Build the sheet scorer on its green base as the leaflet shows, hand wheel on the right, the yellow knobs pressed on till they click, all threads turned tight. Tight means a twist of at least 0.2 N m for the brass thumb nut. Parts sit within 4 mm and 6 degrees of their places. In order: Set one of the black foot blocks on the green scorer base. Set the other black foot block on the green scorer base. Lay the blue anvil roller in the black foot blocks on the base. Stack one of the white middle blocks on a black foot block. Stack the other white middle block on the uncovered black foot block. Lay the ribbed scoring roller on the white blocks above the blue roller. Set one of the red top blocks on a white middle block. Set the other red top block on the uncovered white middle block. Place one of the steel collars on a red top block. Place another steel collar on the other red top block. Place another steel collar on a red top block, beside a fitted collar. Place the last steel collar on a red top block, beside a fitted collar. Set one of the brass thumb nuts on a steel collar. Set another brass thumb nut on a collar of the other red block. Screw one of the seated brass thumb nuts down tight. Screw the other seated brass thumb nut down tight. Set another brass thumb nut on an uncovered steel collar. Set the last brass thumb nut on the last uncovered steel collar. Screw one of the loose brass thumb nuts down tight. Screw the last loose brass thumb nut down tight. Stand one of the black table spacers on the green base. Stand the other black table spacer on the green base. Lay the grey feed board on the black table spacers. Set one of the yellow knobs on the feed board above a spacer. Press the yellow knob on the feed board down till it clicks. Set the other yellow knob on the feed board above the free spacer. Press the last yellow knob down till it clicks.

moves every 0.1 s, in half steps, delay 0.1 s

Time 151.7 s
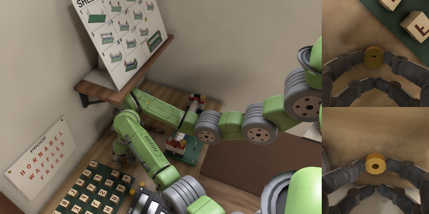C545 R455703418461591514473504404020t518482646i518519646m482510643r482491643e550656379 L466705380486599506406488468019t519516647i518480648m482494643r482506643e520651313

R597456532t500512496i500484495m500494498r500506498 L573442519504464496500
R593458542500502497500t500513495i500482493m500494497r500506497 L573442522503460489500
R590460547498504493500t500514495i500480493m500493497r500507497 L573444525502456483500
R590462547498502490500i500480492 L574444527501456482500
R595462549497502489500 L577446524500456483500
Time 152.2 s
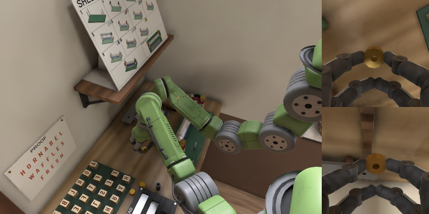C545 R480692428457588519469506405019t518483646i518519646m482507642r482494642e568664377 L485690386488599505422494437019t519516647i518480648m482494643r482506643e527647316

R596464550494502489500 L578450522497458486500
R595466552494502489500 L575458519494462489500
R595468552494502489500 L560474516497468492500
R595470552493502490500 L544492509500474494500
R595474552494502492500e509488520 L523498502500486497500e507496501
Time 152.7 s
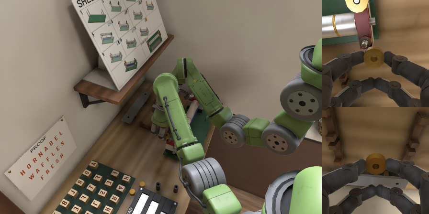C545 R506683442466593516469504405019t518483646i518519646m482506642r482494642e574661383 L505679393498600501450500413019t519516647i518480648m482494643r482506643e531640323

R595476552496502493500e509496520 L507500498501496499500e501494499
R593478553496504493500
R592482552494504492500
R575490541494502492500
R554500527496500490500
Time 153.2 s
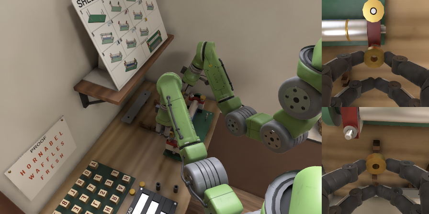C545 R530677458472595512466501406019t518483646i518519646m482506642r482494642e580657392 L508679394500600502456501410019t519516647i518480648m482494643r482506643e532640323

R529502513t500511496i500483494m500496499r500504499
Rt500507497i500489496m500502501r500498501
Rt500506498i500491498m500504502r500496502
Ri500491497
hold
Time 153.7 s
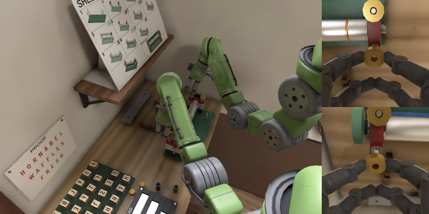C545 R538678462476597510466501406020t518483647i518519646m482508643r482493643e581654394 L508679394500600502456501410019t519516647i518480648m482494643r482506643e532640323

Rm500501500r500499500
hold
R500498497
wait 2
R500498497
hold
R500500497 L500500497
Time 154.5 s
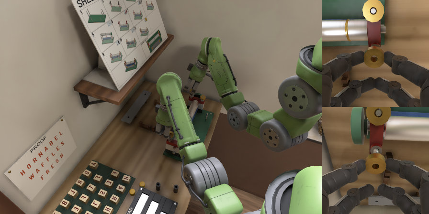C545 R537678462476597510466501406020t518483647i518519646m482510644r482491644e581654394 L508679394500600502456501410019t519516647i518480648m482494643r482506643e532640323

R501504496503502500500 L498504496
R501506496504502498500 L498506496499500501500
R501504496 L500506497
R500504497 L501506499
R501506499 L500506497
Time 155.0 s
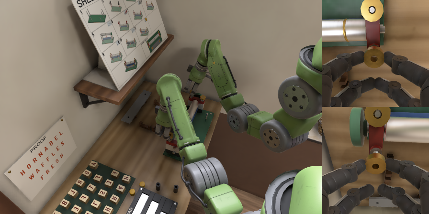C545 R537680462477597511466503406020t518483647i518519646m482510644r482491644e581656393 L508681394499600501456500410019t519516647i518480648m482494643r482506643e532641323

R501504499 L500504497
L501502496
hold
Lt499484494i501526489
L500498497
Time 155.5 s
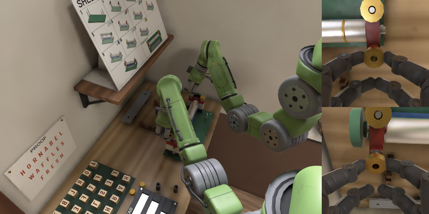C545 R537681462477597511466503406020t518483647i518519646m482510644r482491644e581656393 L508682393499600501456500410019t519516647i518480648m482494643r482506643e532642323

hold
hold
L500498497
hold
hold
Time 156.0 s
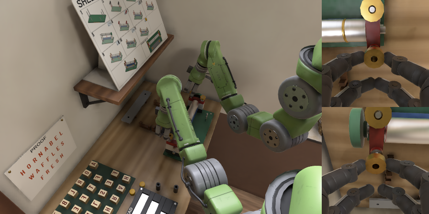C545 R537681462477597511466503406020t518483647i518519646m482510644r482491644e581656393 L508682394499600501456500410019t518516648i518480648m482494643r482506643e532642323

R500504497 L500502497
R500508497t500505498i500493498 L500508497t500488496i501520493m500507497r500493497
Rt500502499i500498499 Lt500496499i500507498m500502499r500498499
R500500497t500499500i500501500 Lt500501500i500499500m500499500r500501500
Rt500498500i500501500m500502500r500498500 L498500496t500501500i500499500m500499500r500501500
